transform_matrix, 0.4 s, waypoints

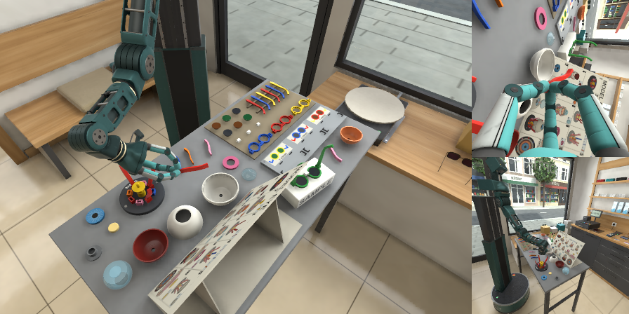R 505 29 133, 2 87 -49, 49 42 77, 2, tips 0 -11 151, 6 3 149, -9 5 151. Base. Camera 1014 159 759, -65 5 -75, 7 100 1
matrix: -0.874 0.486 0.021 0.505 0.254 0.419 0.872 0.029 0.415 0.767 -0.490 0.133; gripper: 0.002; thumb: 0.000 -0.011 0.151; index: 0.006 0.003 0.149; middle: -0.009 0.005 0.151
base: 0.000 0.000 0.000

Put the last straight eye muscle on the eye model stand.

matrix: -0.548 0.731 0.406 0.528 0.507 -0.096 0.857 0.009 0.665 0.675 -0.318 0.144; gripper: 0.000; thumb: 0.000 -0.010 0.151; index: 0.007 0.003 0.150; middle: -0.006 0.003 0.150
